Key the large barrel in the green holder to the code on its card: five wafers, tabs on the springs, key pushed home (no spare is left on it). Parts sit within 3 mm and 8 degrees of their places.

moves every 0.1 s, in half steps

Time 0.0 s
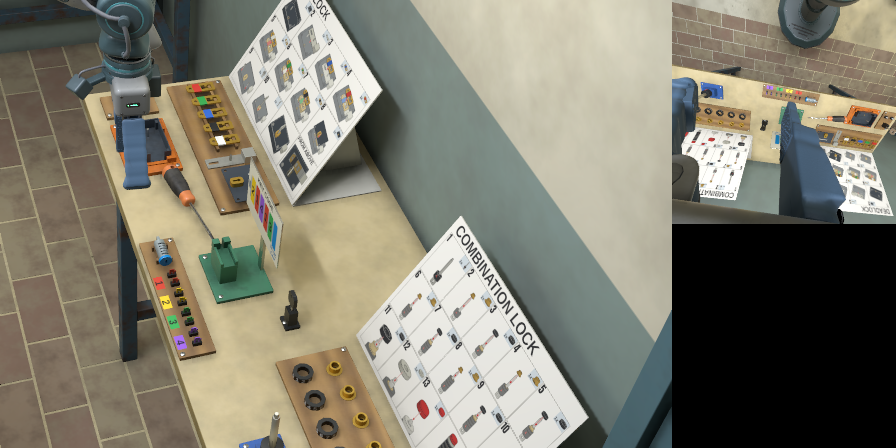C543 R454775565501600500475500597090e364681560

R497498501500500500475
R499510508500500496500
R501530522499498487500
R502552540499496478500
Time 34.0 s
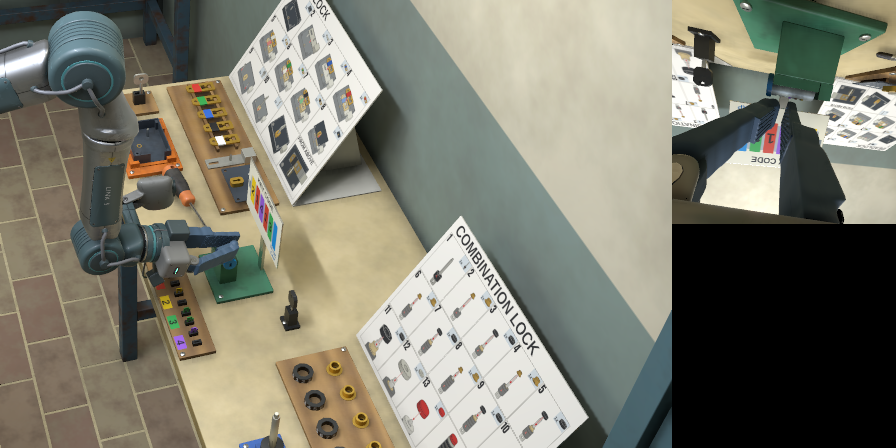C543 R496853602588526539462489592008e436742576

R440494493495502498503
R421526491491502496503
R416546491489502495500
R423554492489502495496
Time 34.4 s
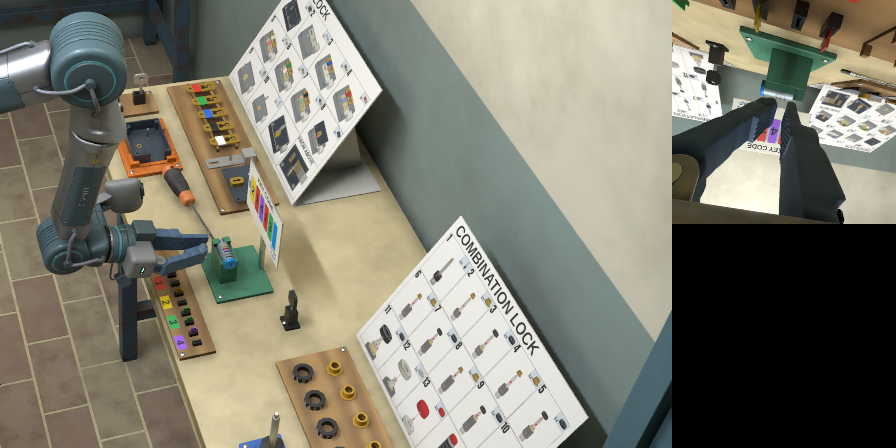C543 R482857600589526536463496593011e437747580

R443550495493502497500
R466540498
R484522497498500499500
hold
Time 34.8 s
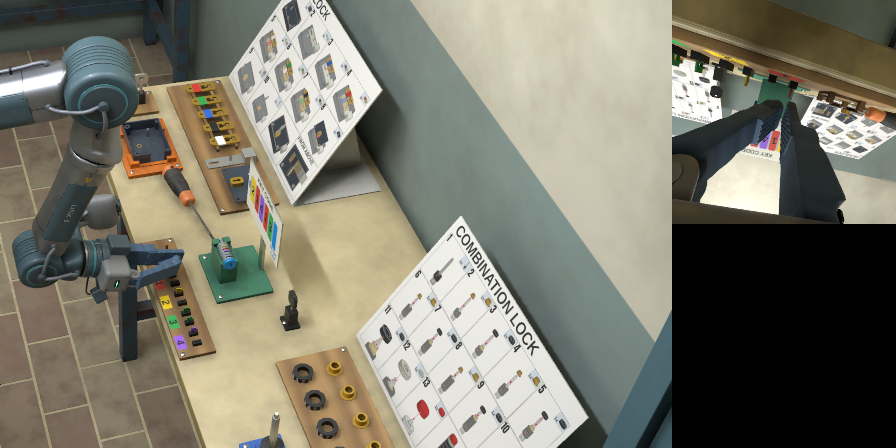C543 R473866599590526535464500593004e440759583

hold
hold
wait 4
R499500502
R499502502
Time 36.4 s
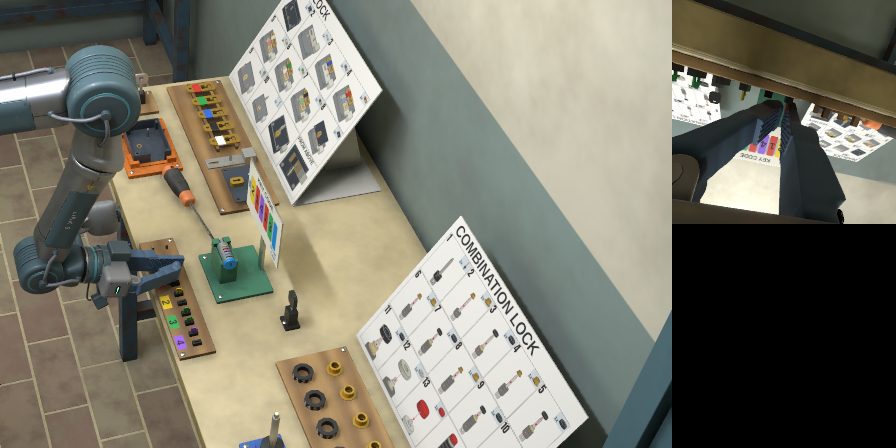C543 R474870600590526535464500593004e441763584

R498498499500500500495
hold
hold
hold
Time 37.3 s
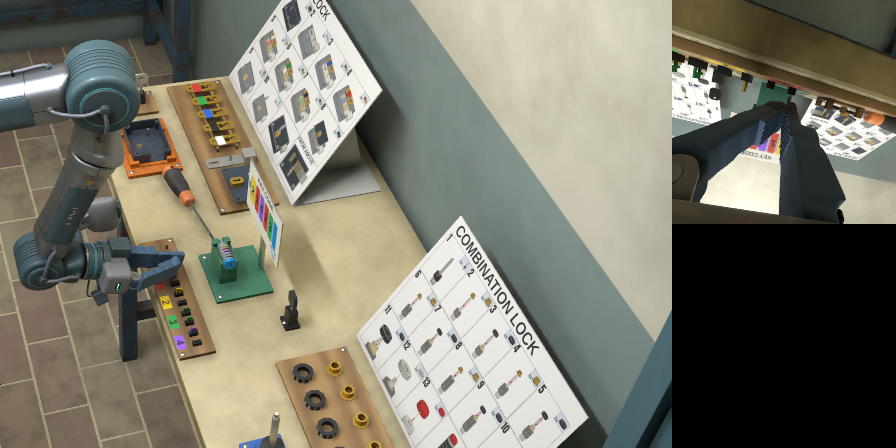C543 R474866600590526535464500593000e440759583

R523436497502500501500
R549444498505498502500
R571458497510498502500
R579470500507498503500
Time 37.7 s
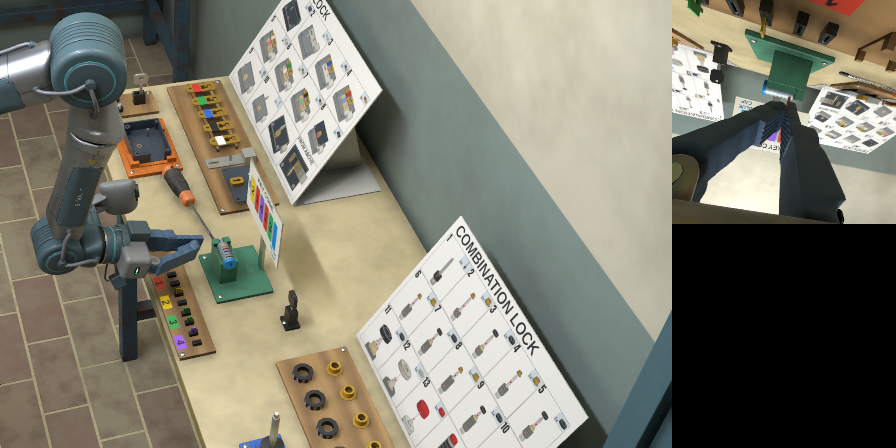C543 R484855599589526536463496593000e437745578

R575478503504498502500
R559488509502498501500
R539500511
R518500508
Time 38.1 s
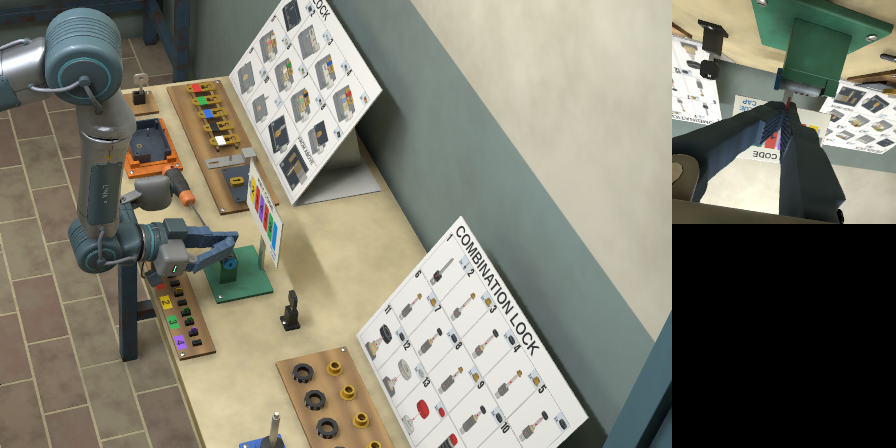C543 R497853601589526538462494592000e436741576

hold
hold
hold
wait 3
R498500499
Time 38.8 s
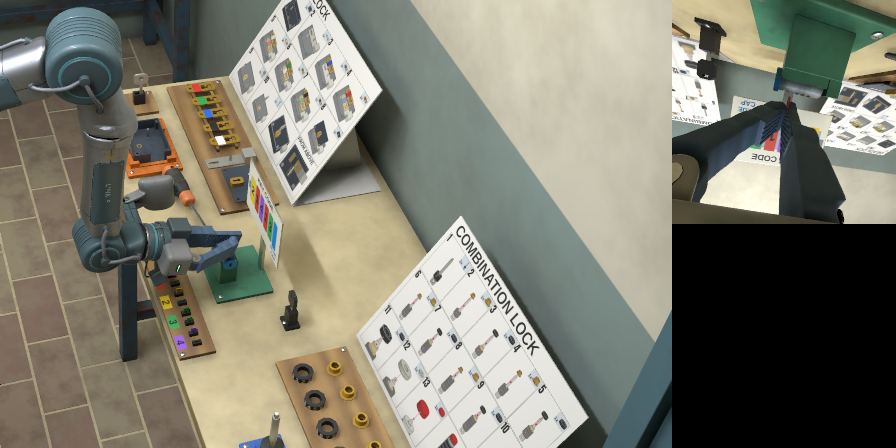C543 R498853601589526538462494592000e436741576

hold
R498502499
R498504499
R498504499
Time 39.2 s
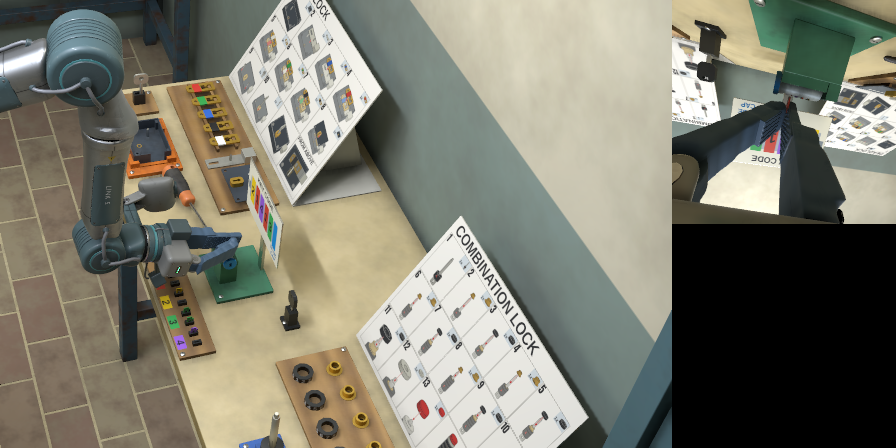C543 R498853601589526538462494592000e436742576

R498504499
R498502499
R498500499
hold
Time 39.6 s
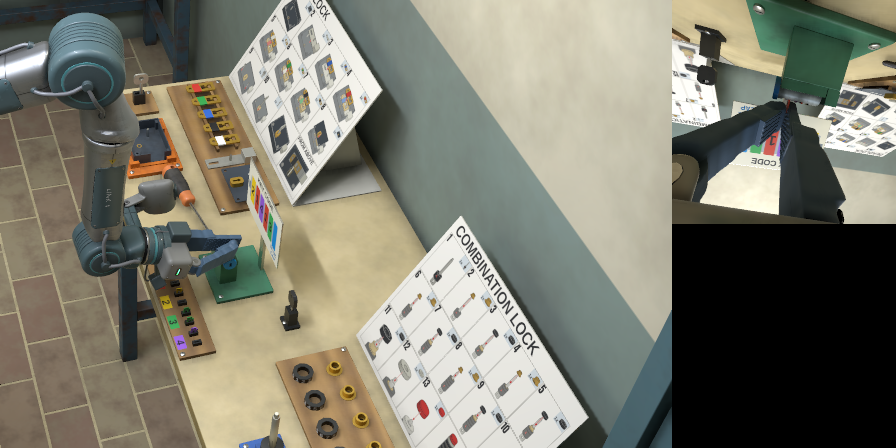C543 R498855601589526538462494592000e437744576

hold
R497498501500500500510
R497498501500500500503
hold
R498496499
hold
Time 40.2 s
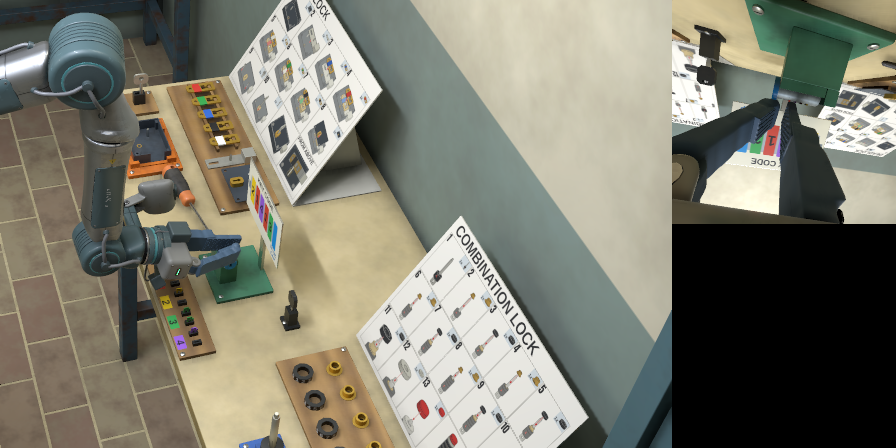C543 R498855601589526538462494592008e437744576

hold
hold
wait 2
R491484490
R484474477498502499503
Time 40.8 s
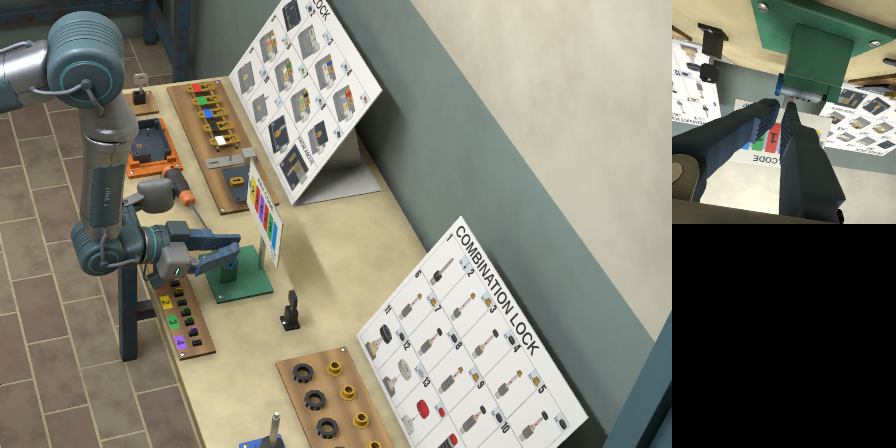C543 R497853599589526538462494592008e437742575

R470484454496502498503
R460506436496500498503
R459526425497502497496
R463538425497502497500
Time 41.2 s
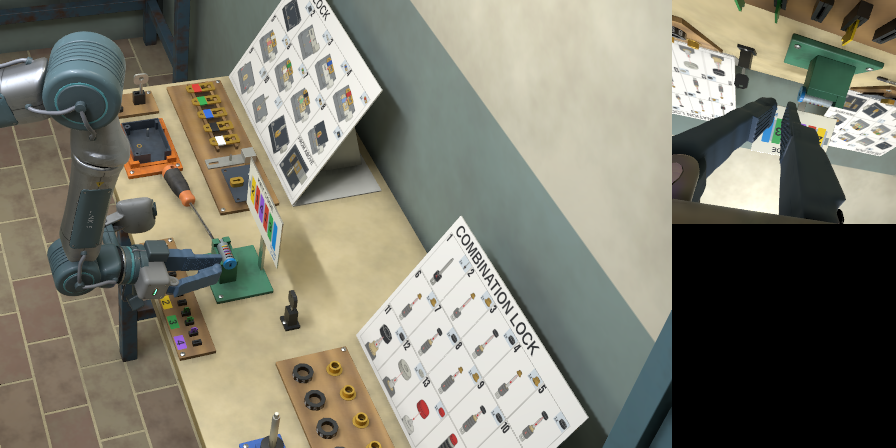C543 R490855587590526536463497593011e438744565

R465542430496502498500
R468538435496502498500
R476536455
R485532474
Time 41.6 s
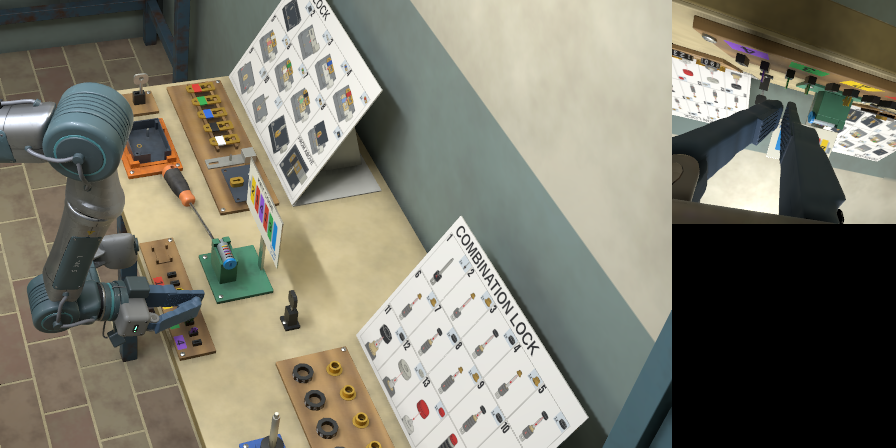C543 R484865573590526535464499593004e441754550

R493518490
hold
hold
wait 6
R499496502
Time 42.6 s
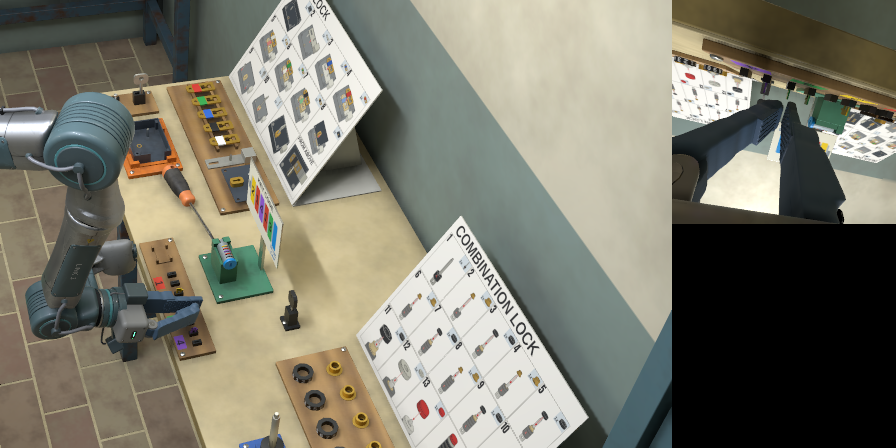C543 R484866573590526535464499593004e442757549

hold
hold
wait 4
R496504500
R496512500498498499500
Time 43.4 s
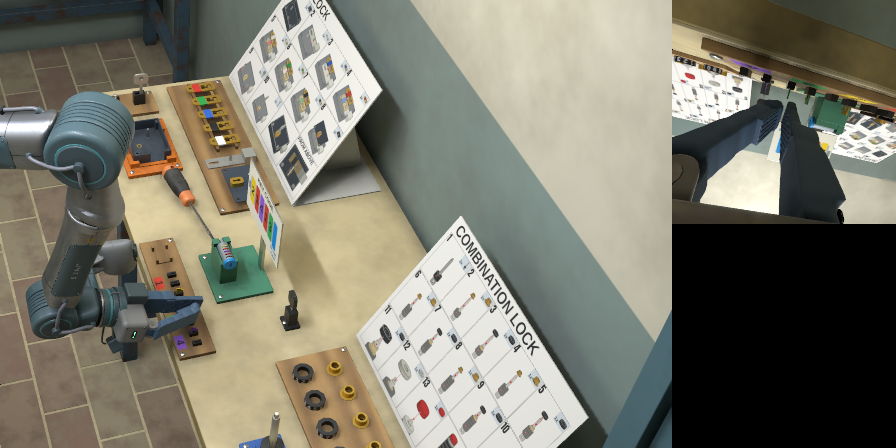C543 R484866573590526535464499593004e442757549

R498514499
R498510499
R498506499
R498504499
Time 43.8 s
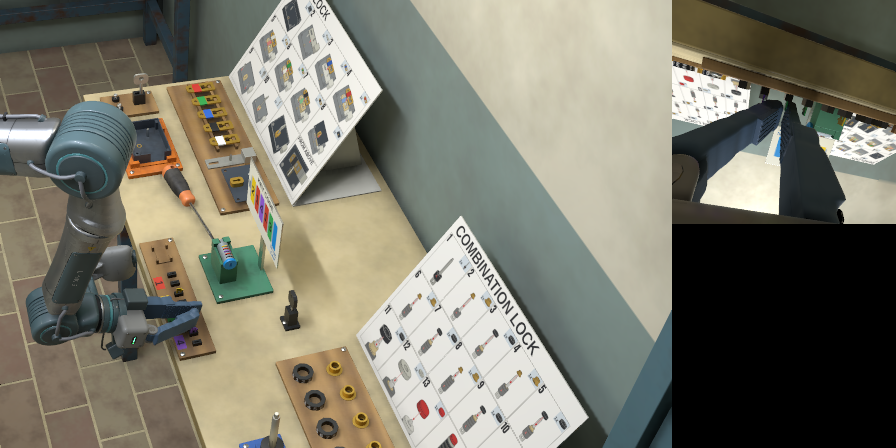C543 R484869572590526535464500593004e443760548

hold
hold
R497498501500500500495
hold
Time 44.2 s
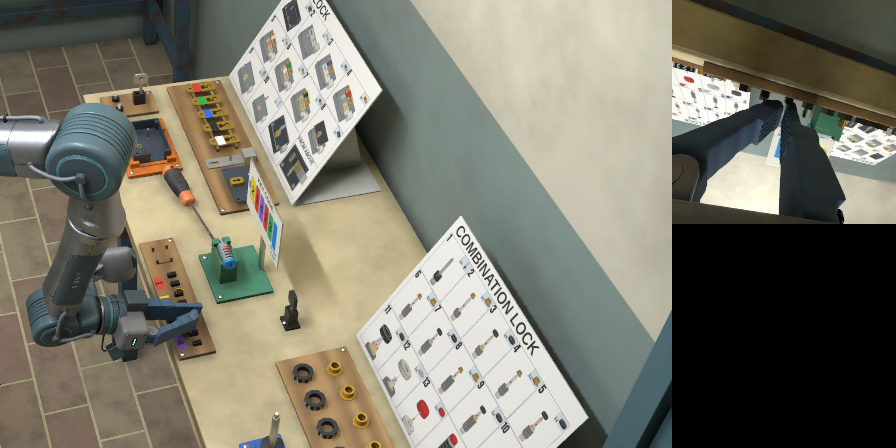C543 R484870572590526535464500593004e443761547

hold
hold
hold
hold
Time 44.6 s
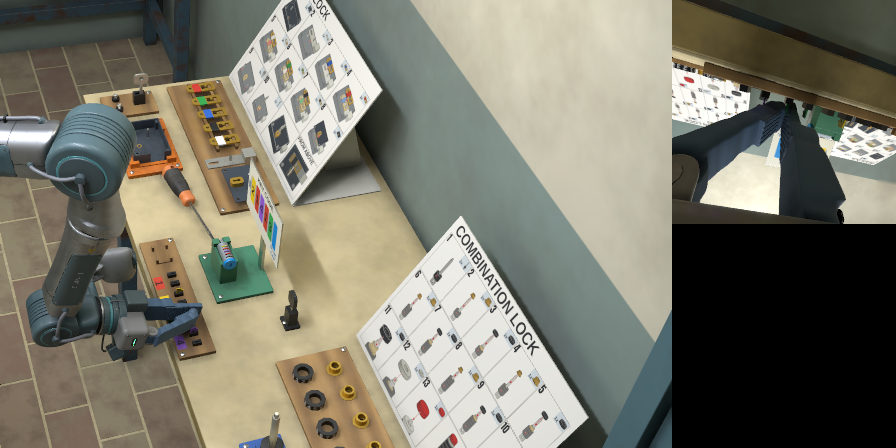C543 R484870572590526535464500593001e443761547

R497476503
R499454506
R505438524
R513436545502500501500
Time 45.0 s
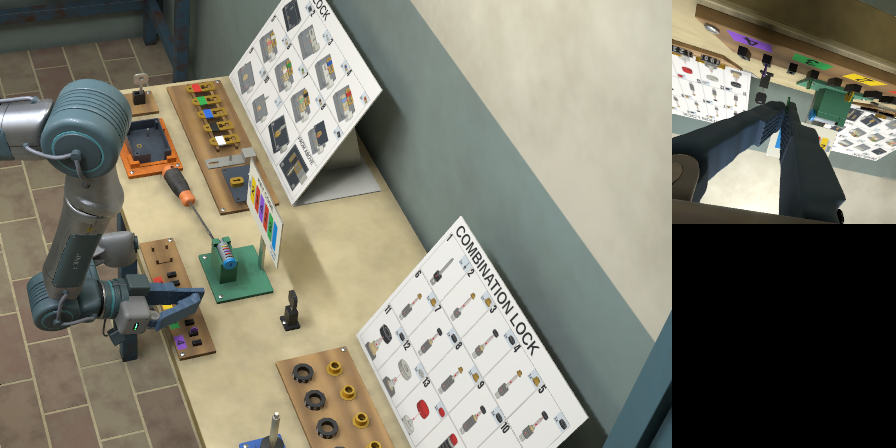C543 R484862574590526535464500593000e441752550

R521448571505498502500
R528464589508498501500
R534472592506498501500
R538478582504498500500
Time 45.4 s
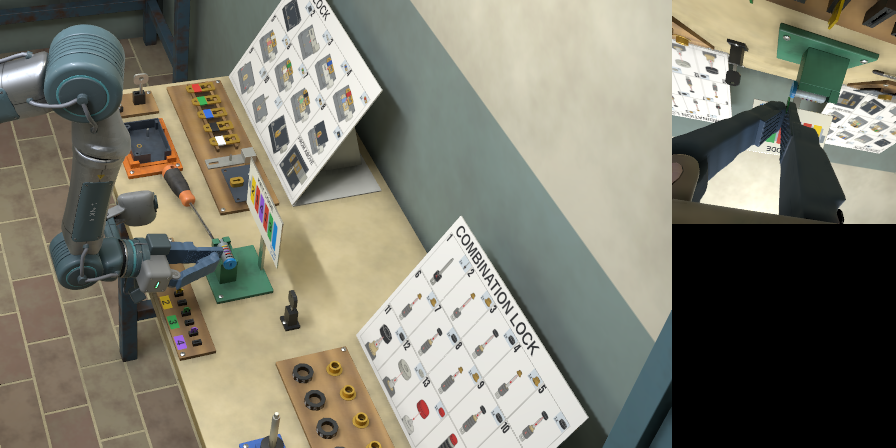C543 R492853594589526538462495593000e438743568

R540488557
R539500530
R524502511
hold
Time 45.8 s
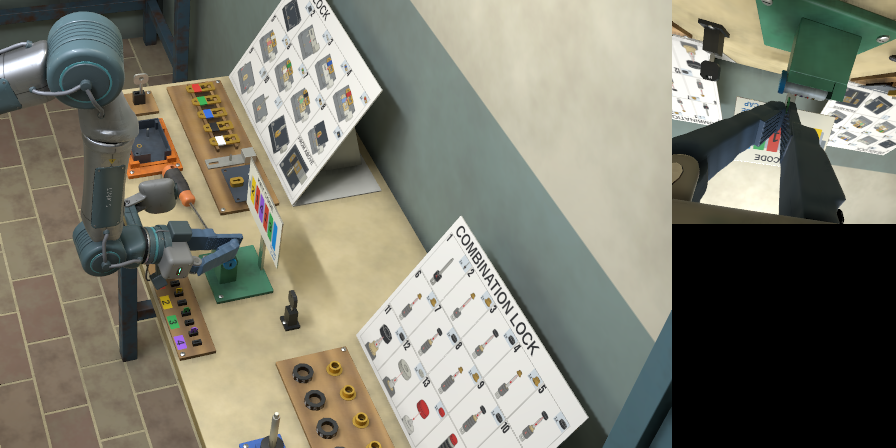C543 R499853600589525538462494592000e437742575

hold
hold
hold
R498498499
hold
R498498499
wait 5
R498498499499500502500
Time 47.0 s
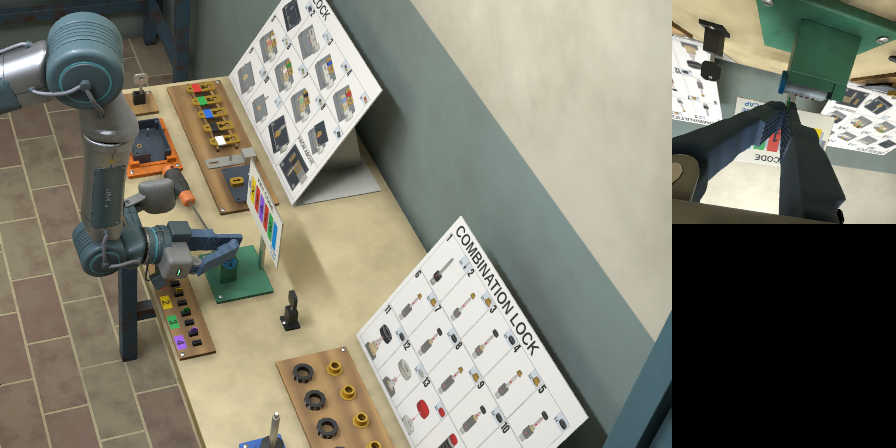C543 R499853600589525538462494592000e437742574

R499500497501500503500
R497502497
R496504498
R498504499
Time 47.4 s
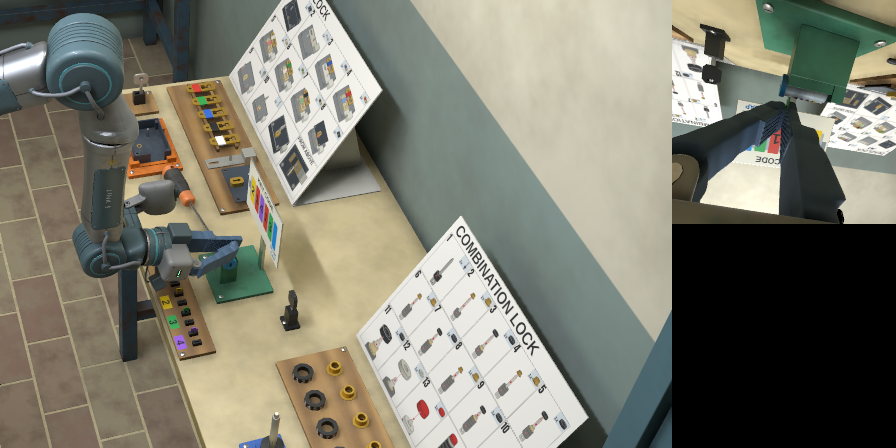C543 R498854599589526538462493592000e437743574

R498504499
hold
hold
hold
R497498501500500500510
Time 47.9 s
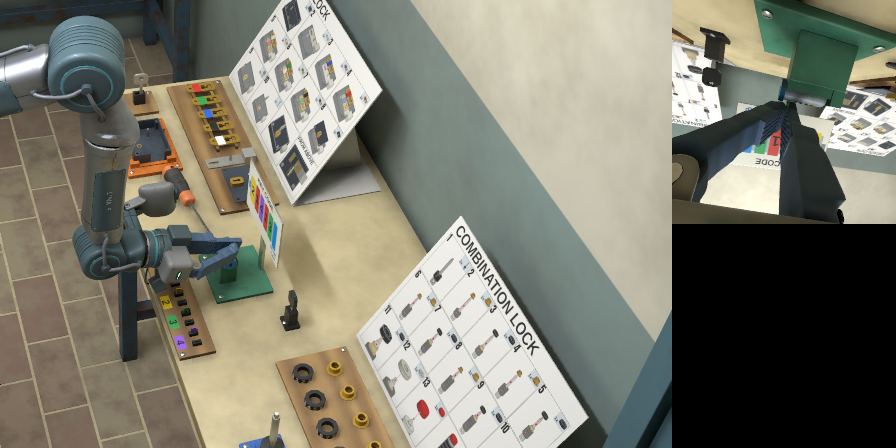C543 R498855599589526538462493592000e437744574

R497498501500500500503
hold
hold
hold
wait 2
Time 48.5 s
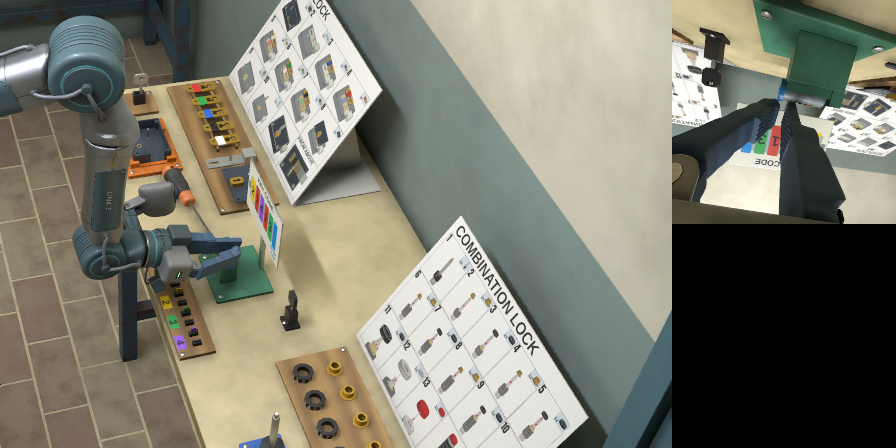C543 R498855599589526538462493592008e437744574

R507486484499502502500
R521478463496508505530
R535484437492516514500
R546498422488522521500
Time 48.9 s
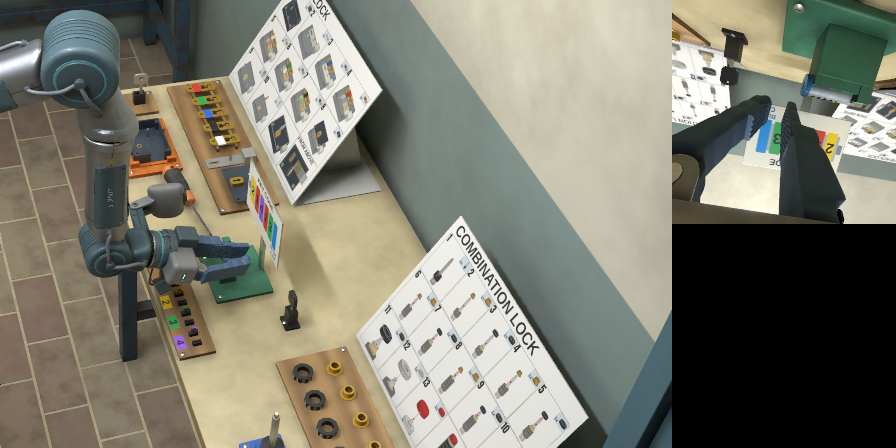C543 R503853592589532532468495595029e435738570

R560510428485526524500
R568518445486524522500
R564520474491516516500
R551516494
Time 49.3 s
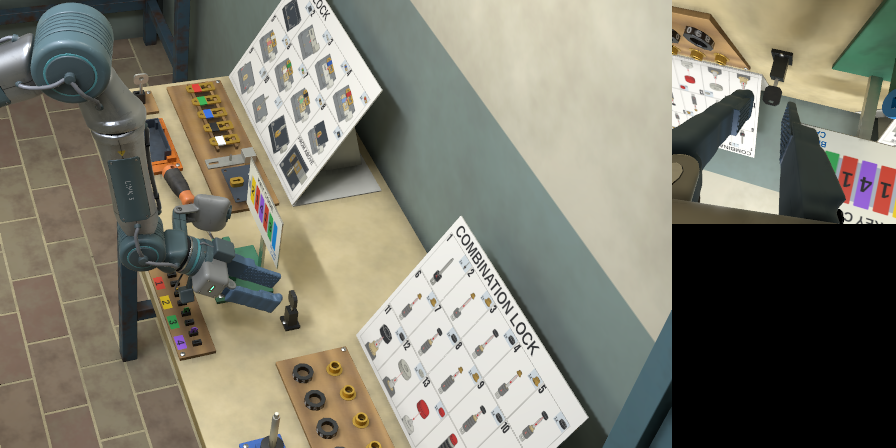C543 R517856580587547515484499599038e434735568

R526508505
hold
R496498500
hold
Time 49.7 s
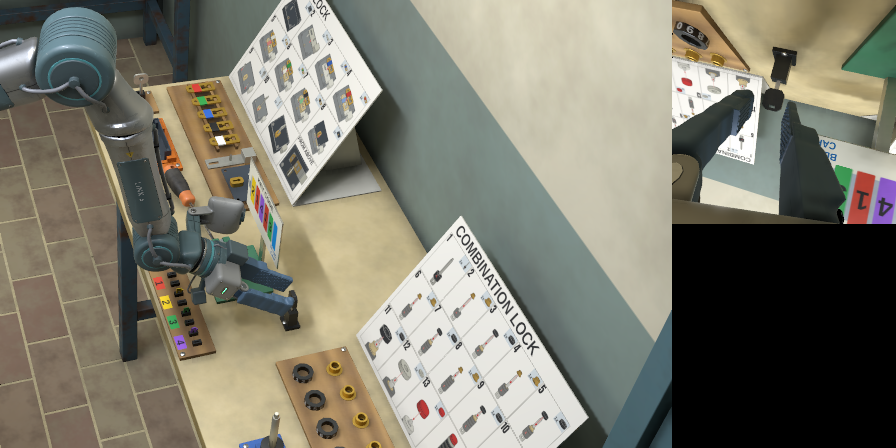C543 R521857580587547514484500599038e435736568

hold
hold
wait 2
R508502501500500496500
R516508503501500494500
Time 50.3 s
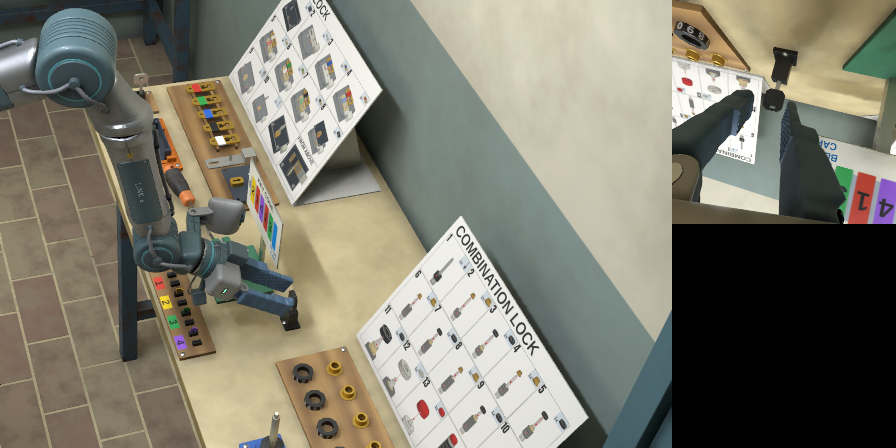C543 R521858580587546514484500599038e435738568

R520510504
R520508504
R515504500
R508502497
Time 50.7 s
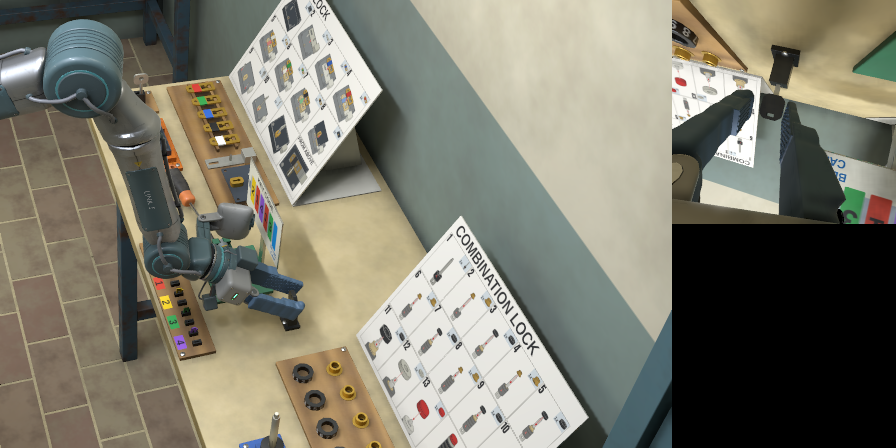C543 R526860581588545514484500599038e437742569

hold
hold
R497498501500500500462
hold
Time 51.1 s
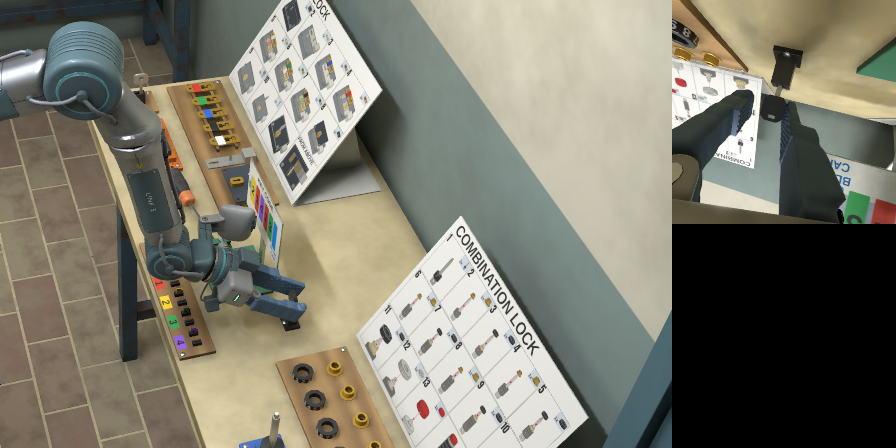C543 R526861580588545514484500599038e437742568

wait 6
R497496503
hold
hold
R498488504
